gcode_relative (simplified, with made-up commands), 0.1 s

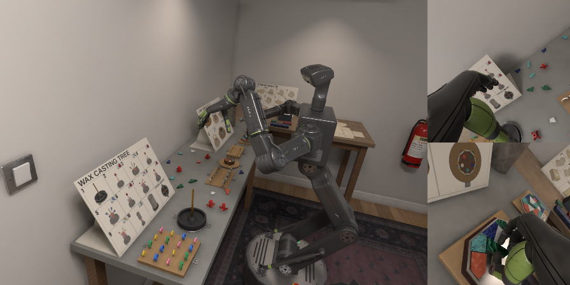R 409 -388 26, 1 0 -100, 36 -93 1, 6, tips 18 31 107, 18 60 109, 6 44 67, -10 42 60, -21 41 54. L 428 390 360, 1 0 -100, -100 -1 -1, 96, tips 15 12 123, 21 -106 124, 4 -106 125, -13 -107 122, -28 -104 102. Base. Camera 125 1364 736, 27 -88 -40, -94 -33 7

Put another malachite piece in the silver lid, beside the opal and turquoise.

T1 G91 G1 X0.0 Y0.0 Z0.0 A0.0 B0.0 C0.0 S0.0
